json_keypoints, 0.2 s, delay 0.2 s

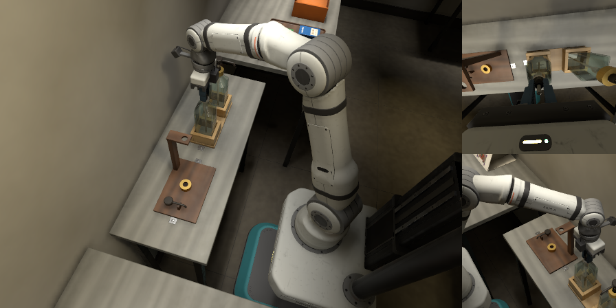R 521 -269 225, 0 0 -100, 0 -100 0, 17. Camera 269 402 948, 12 -54 -83, -96 -28 5
{"arm": {"points": [521.4, -269.4, 345.0, 521.3, -251.0, 225.0, 521.2, -287.8, 225.0]}}

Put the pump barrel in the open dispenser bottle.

{"arm": {"points": [521.4, -269.4, 344.8, 521.4, -243.5, 224.8, 521.2, -295.3, 224.8]}}
